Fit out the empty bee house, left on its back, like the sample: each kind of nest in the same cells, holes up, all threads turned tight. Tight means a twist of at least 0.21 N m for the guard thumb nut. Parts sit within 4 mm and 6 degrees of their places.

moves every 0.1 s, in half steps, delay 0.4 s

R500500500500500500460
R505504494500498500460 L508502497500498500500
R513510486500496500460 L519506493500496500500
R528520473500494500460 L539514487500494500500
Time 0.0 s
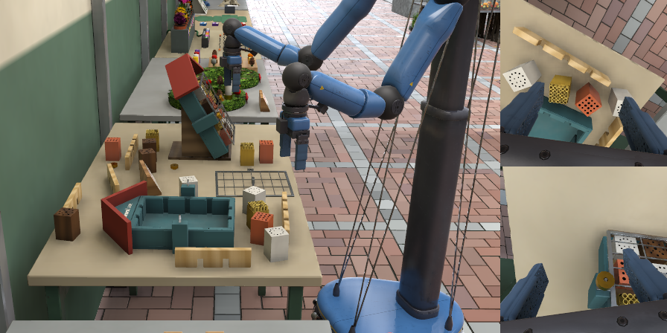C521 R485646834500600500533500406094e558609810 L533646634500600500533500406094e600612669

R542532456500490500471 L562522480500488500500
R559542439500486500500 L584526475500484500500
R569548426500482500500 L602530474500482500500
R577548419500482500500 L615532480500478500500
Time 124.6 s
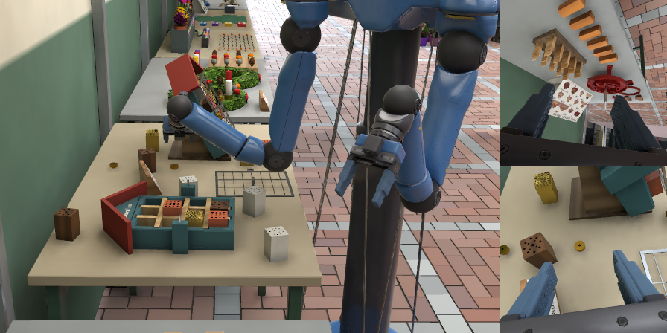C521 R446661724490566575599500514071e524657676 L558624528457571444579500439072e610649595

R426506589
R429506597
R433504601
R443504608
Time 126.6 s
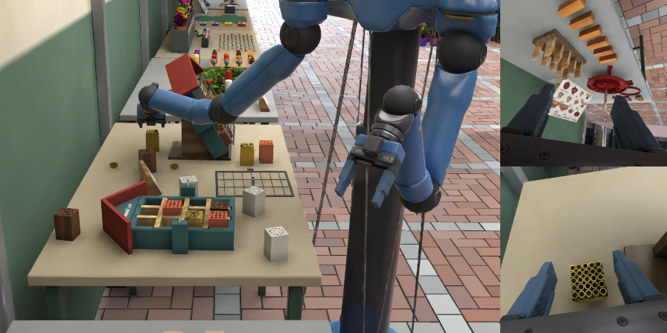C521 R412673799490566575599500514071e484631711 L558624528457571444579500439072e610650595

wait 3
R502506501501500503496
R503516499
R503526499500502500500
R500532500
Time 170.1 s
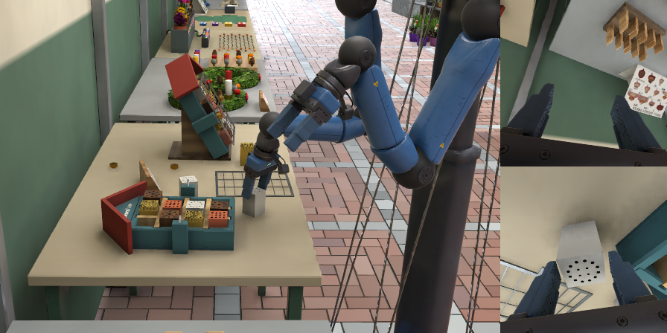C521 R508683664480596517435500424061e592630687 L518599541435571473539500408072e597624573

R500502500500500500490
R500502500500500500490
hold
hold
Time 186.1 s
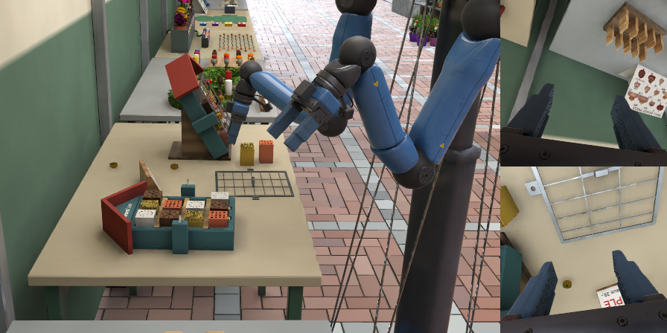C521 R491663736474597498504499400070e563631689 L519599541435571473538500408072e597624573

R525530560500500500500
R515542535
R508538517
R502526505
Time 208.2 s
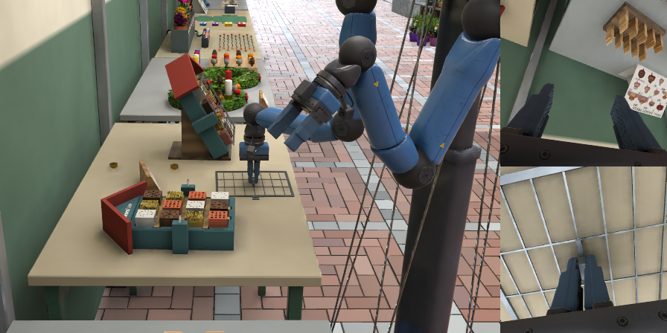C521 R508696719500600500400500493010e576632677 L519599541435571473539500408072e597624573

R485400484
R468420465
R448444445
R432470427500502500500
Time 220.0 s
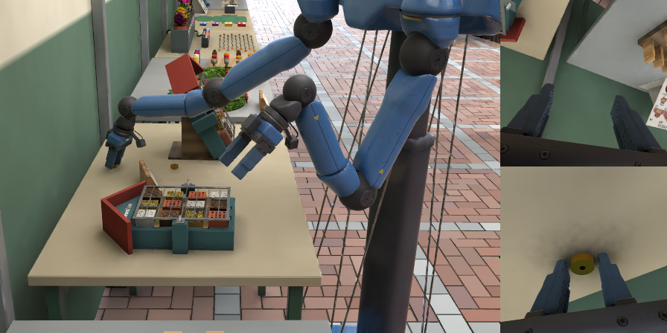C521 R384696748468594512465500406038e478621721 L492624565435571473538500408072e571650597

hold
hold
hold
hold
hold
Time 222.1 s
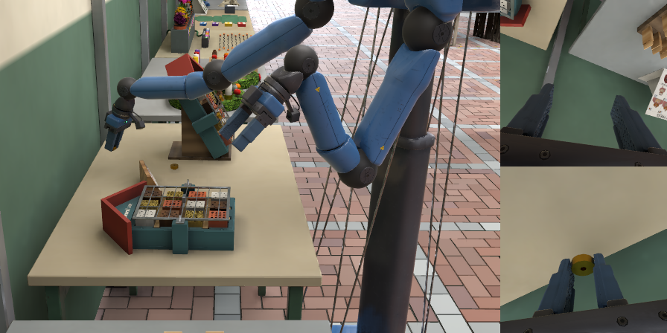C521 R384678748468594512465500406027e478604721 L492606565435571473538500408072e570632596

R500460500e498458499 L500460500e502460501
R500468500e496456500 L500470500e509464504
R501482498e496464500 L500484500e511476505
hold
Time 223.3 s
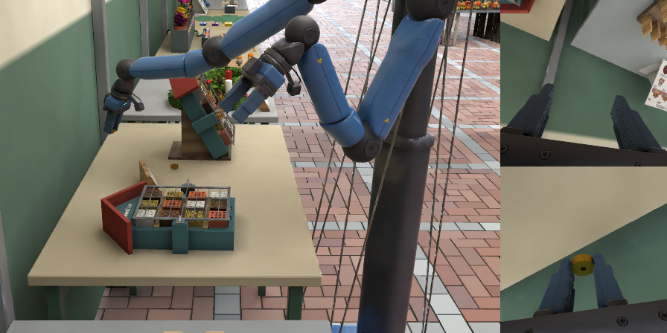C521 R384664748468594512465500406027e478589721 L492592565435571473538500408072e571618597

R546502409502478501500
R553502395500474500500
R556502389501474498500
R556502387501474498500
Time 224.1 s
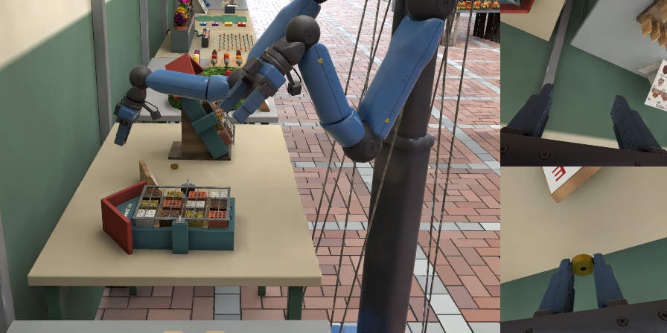C521 R401665713466594503493501400027e501612706 L492592565435571473538500408072e571618597

R556502387498472499500
R556502387498472499500
R556504389500472500500
R556502389500474500500
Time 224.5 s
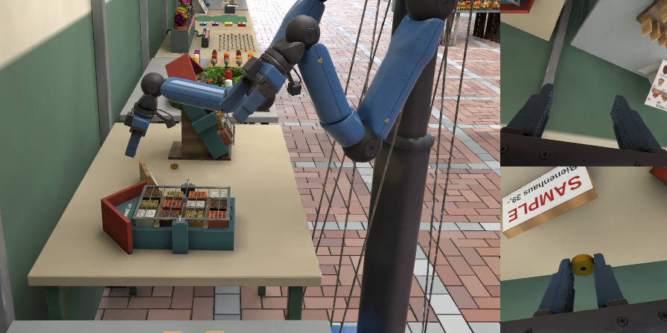C521 R412665692466594497511501401027e510617700 L492592565435571473538500408072e571618597

R556502389498474499500
R557502390498472499500
R556502389498472499500
R556502387498474499500
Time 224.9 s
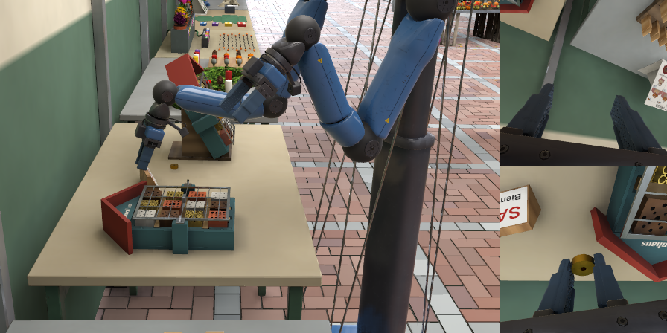C521 R426666663467594489534501406027e521621694 L492592565435571473538500408072e571618597

R557502390500474500500
R557502390500472500500
R556500389498472499500
R555500391498474499500
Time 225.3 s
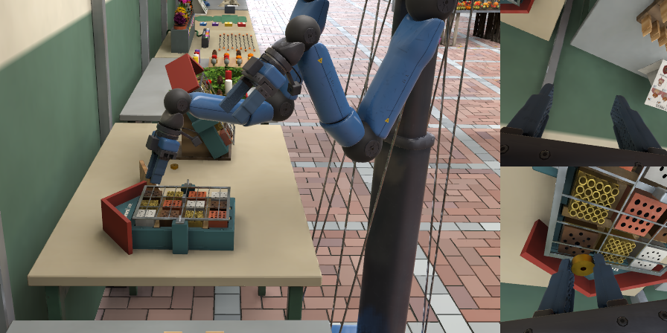C521 R439667638471594482553500415027e525621689 L492592565435571473538500408072e571618597

R551500404500476500500
R543500421500480500500
R530500445498486499500
R517500468498492499500
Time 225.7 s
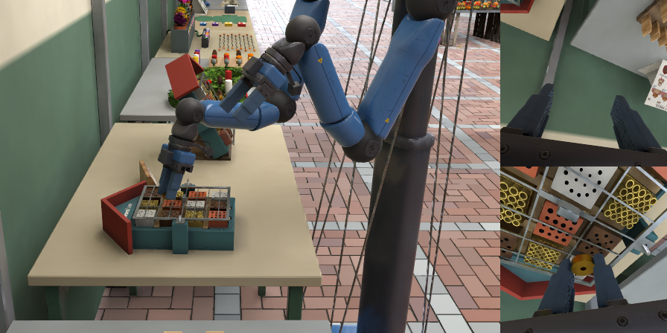C521 R450667617475594477568501426027e525621683 L492592565435571473538500408072e571618597

R507498485
hold
hold
hold
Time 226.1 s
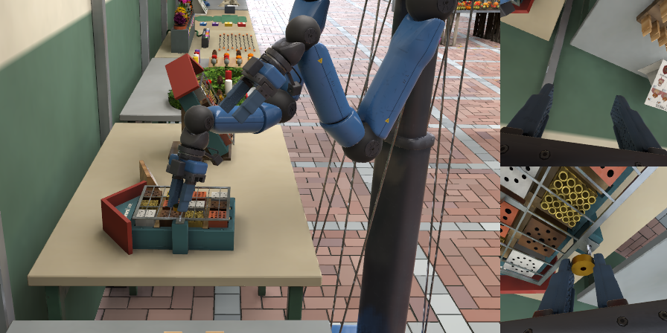C521 R459668601478594474577501436027e525618676 L492592564435571473538500408072e571618597

R502506501
R504510502
R504510502
R502508501
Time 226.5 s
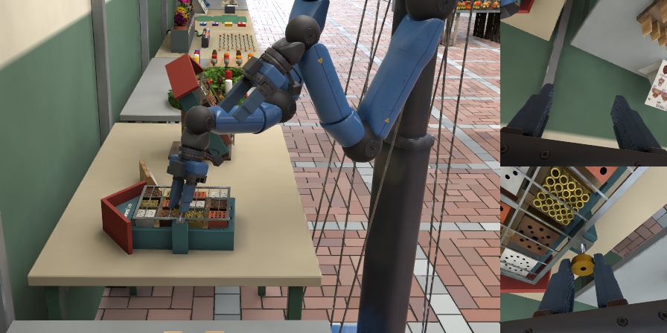C521 R459667600478594474577500436027e525618675 L492592565435571473538500408072e571618597

R500504500
R500504500
hold
hold
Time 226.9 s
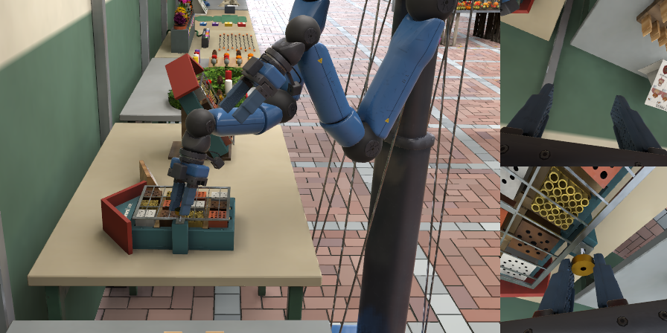C521 R460669600478594474577500436027e525618676 L492592565435571473538500408072e571617597

R500500500
R500496500
hold
R502496501
R502498501
R502502501
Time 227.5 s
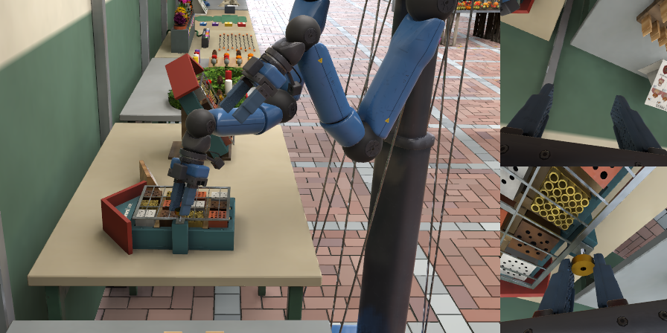C521 R460669600478594474577500436027e525618676 L492592565435571473538500408072e571618597

R500504500
R500504500
R500504500
hold
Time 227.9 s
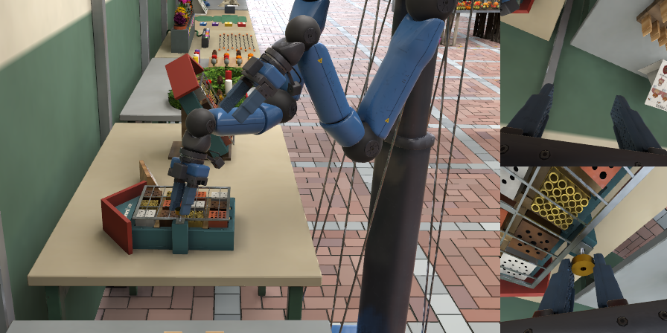C521 R460669600478594474577500436027e525618676 L492592565435571473538500408072e571618597

hold
R500500500
R500496500
R498494499
R496496498
R498500499
R500502500
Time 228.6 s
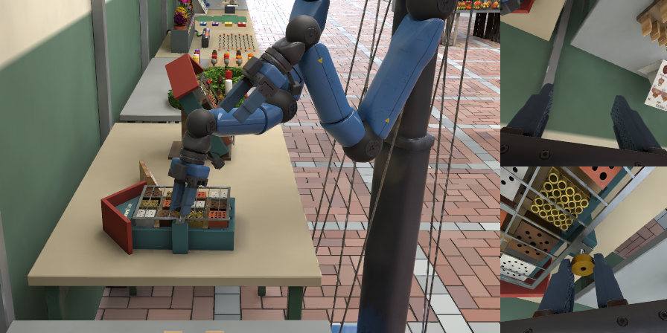C521 R460669600478594474577500436027e525619676 L492592565435571473538500408072e571618597

R500504500
R500506500
hold
hold
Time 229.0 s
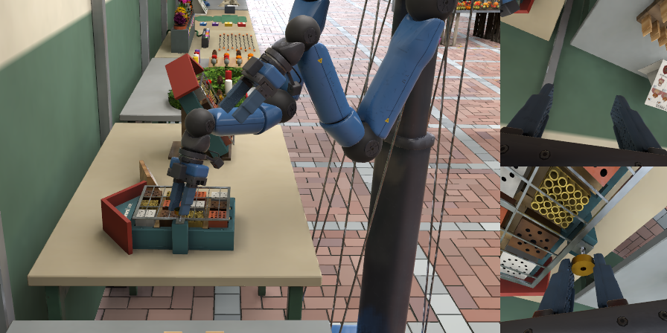C521 R459669600478594474577500436027e525618676 L492592565435571473538500408072e571618597

hold
R502502501
R502508501
R500510500
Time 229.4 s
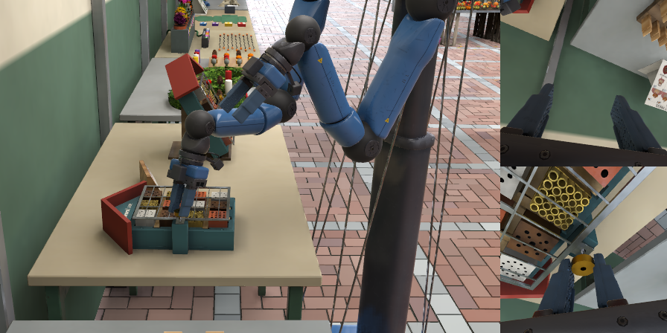C521 R459670600478594474577500436027e525618676 L492592565435571473538500408072e571617597

R500510500
hold
hold
hold
R500500500500500500511
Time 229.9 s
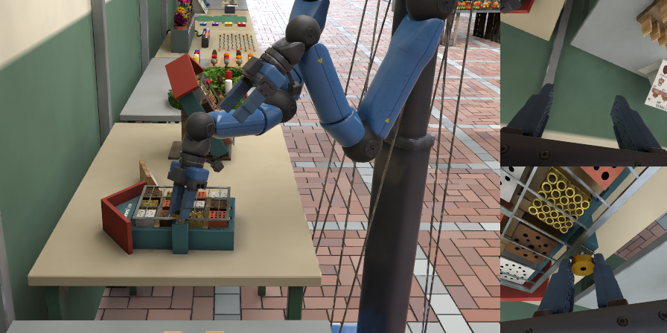C521 R459672600478594474577500436027e525618676 L492592565435571473538500408072e571618597

hold
hold
hold
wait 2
R502492501
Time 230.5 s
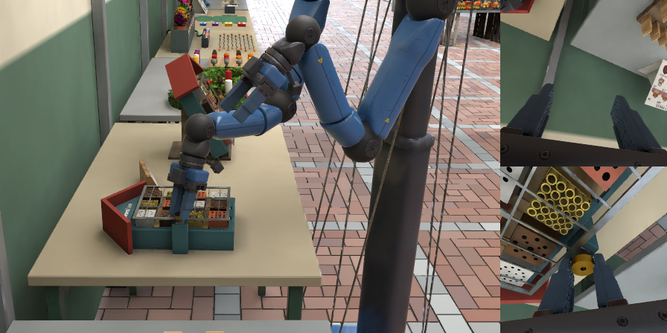C521 R459672600478594474577500436031e525618676 L492592565435571473538500408072e571618597

R501482503
R499470513500502500500
R496458527500506500503
R494462552500512500500
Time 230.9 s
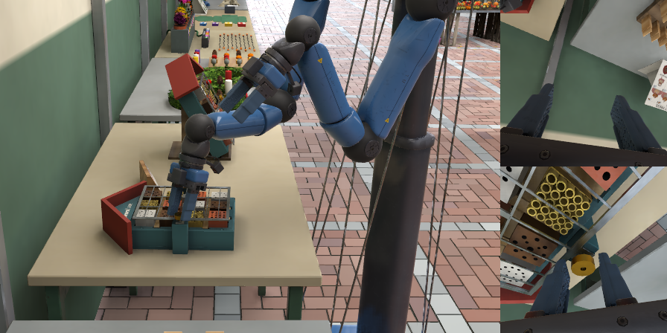C521 R459672600478594474577500436038e525618676 L492592565435571473538500408072e571618597

R492478584501520498500
R490492608501528498500
R487498619500530500500
R486500626502530501500
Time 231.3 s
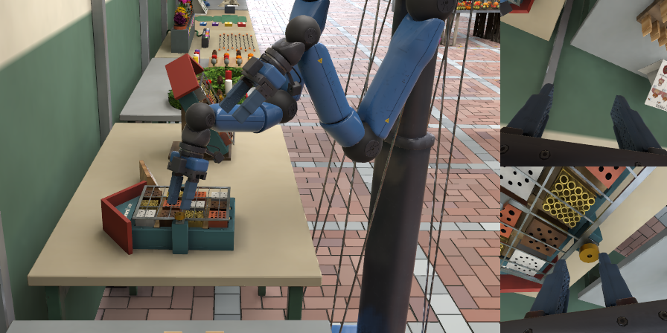C521 R459664606477594475574500433038e526620679 L492592564435571473538500408072e571617597

R486500626502530501500
R486500626500532500500
R486500626500532500500
R486500626502532501500
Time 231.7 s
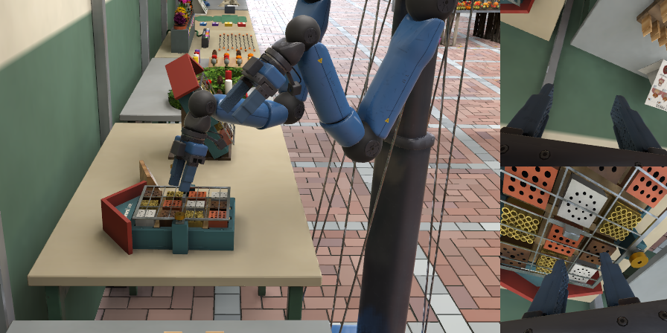C521 R456663632472594481557500418041e534624691 L492592565435571473538500408072e571618597

R488500627502532501500
R488500627502530501500
R486500626502530501500
R486502626503532499500
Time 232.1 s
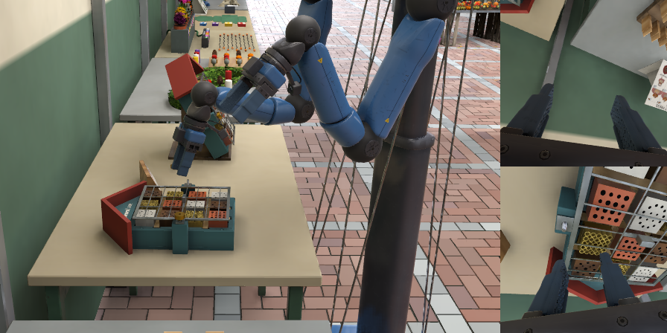C521 R453663660468594487536500407041e542625700 L492592565435571473538500408072e571618597

R486502626503532499500
R485500628502532501500
R485500628502532501500
R487500628502530501500
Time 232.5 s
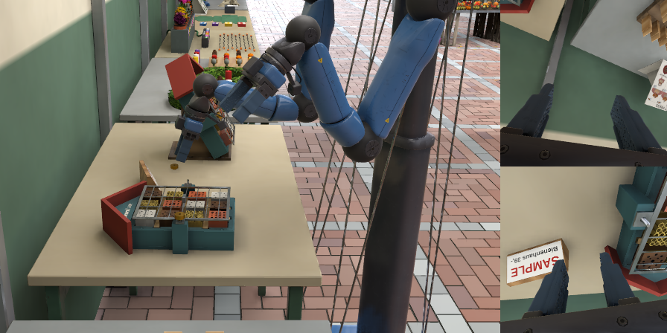C521 R451663685466594494516500401041e547626702 L492592565435571473538500408072e571618597

R487500628502530501500
R488502622500530500500
R487506615500528500500
R490520592503524499500
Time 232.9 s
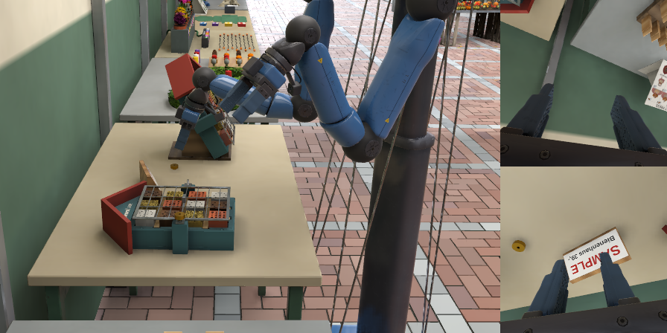C521 R448663717466594503489500401041e544625703 L492592565435571473538500408072e571618597

R493538563503516499500
R495542535502508501500
R498536514502504501500
R501522503
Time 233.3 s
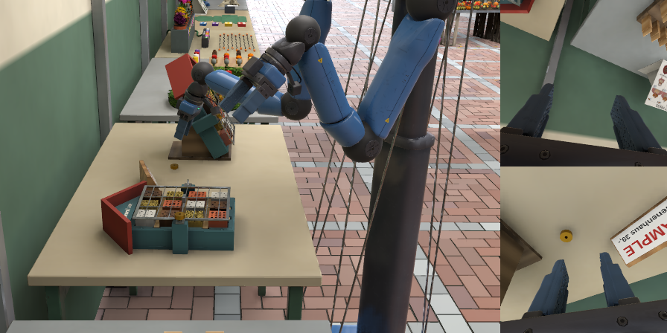C521 R445665741468594510469500405041e538625706 L492592565435571473538500408072e571618597

R500508500
hold
hold
R496512500500500500497
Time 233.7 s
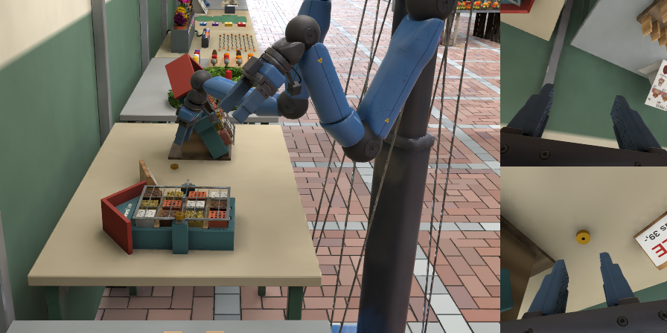C521 R445672746468594512465500406041e537625707 L492592565435571473538500408072e571618597

R490526502
R484546506
R479564508
R476570509
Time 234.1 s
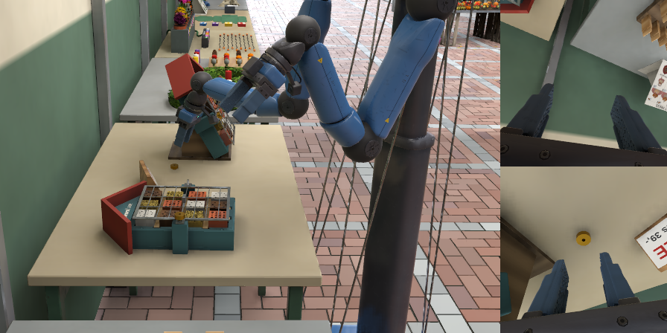C521 R444674746468594512465500406041e536625707 L492592565435571473538500408072e571617597

R478568510
R483550508
R489530504
R496516500
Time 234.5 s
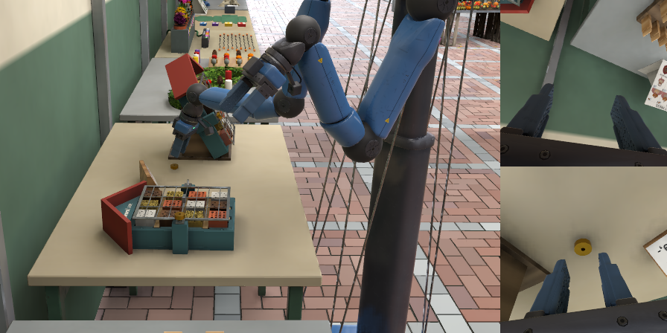C521 R441685747468594512465500406038e533624709 L492592565435571473538500408072e571618597

R500506500499500502462
R500500500
R499500502
hold
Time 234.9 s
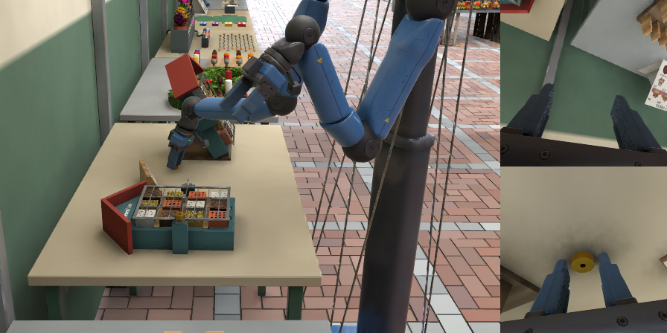C521 R437695748468594512465500406038e528623711 L492592565435571473538500408072e571617597

hold
hold
hold
hold
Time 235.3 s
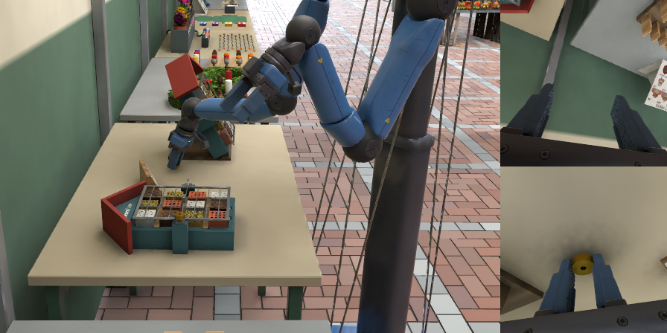C521 R437696748468594512465500406025e528623711 L492592565435571473538500408072e571617597

R500490500 L497506503503494499468
R500476500 L492516507506484501500
R500452500 L486530516513470501500
R502432496 L479544521520456500500
R505420485500496500500 L471560529527442499500
R508420468500492500500 L466574535532428502500
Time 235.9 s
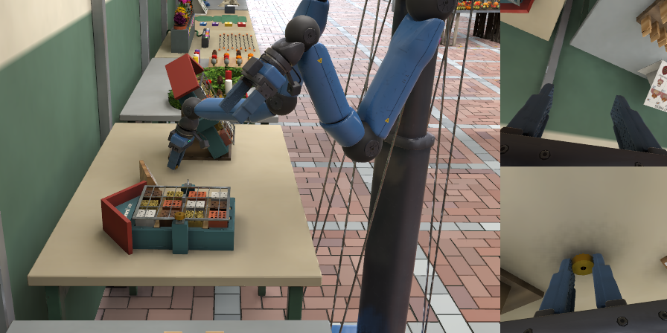C521 R437694749468594512465500406025e528623711 L492593565436571472542501409072e571618598

R513436442501486498500 L465580539535422501500
R519456416501480498500 L463584542537418502500
R523476398500476500500 L460586543537416502500
R525490388498474499500 L461586546538416500500
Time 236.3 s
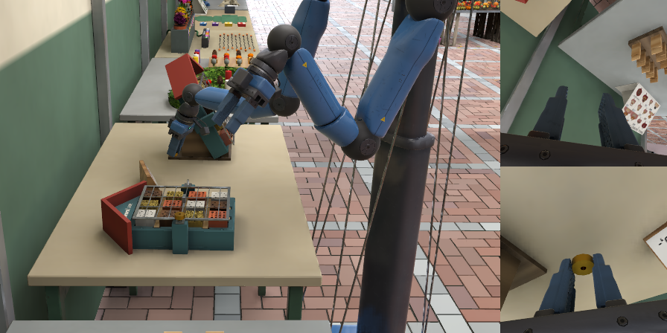C521 R438679746467594511467500406025e532624709 L486605571449577462572515433040e570618605

R527494385498472499500 L462586549539416502500
R529496385498472499500 L461586550539416502500
R529496385497472501500 L460584552539416502500
R527494385497472501500 L458582553539418502500
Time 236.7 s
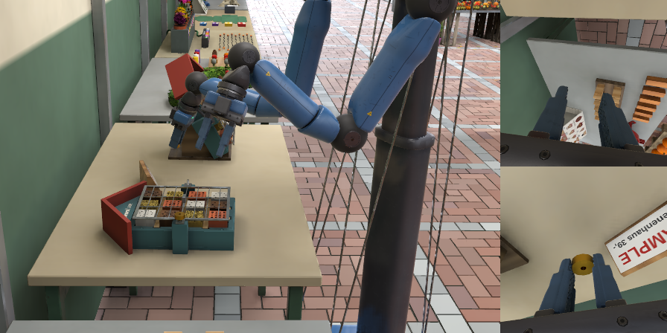C521 R442670727466594507482501402025e540625704 L478624580474588460596526495040e560613608

R528494383500472500500 L459582551537420502500
R528496383500472500500 L461578546534426503500
R527494385498474499500 L469570534525446503500
R529494390498474499500 L482560520516466503500
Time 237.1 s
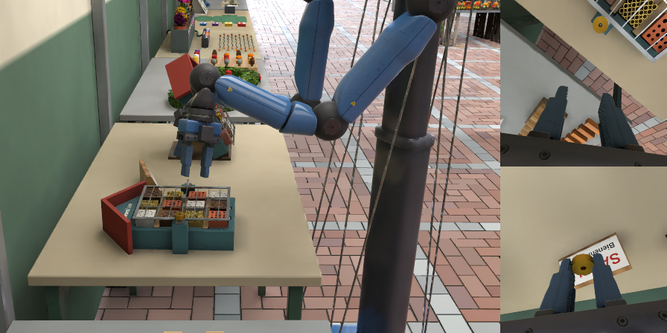C521 R448669705466594500500500400025e547626702 L470641590493596474582520553040e551607609

R525496403498476499500 L491544509510484502500
R521496422498480499500 L497528503
R514496445498486499500 L497514501501498503500
R509498467498492499500
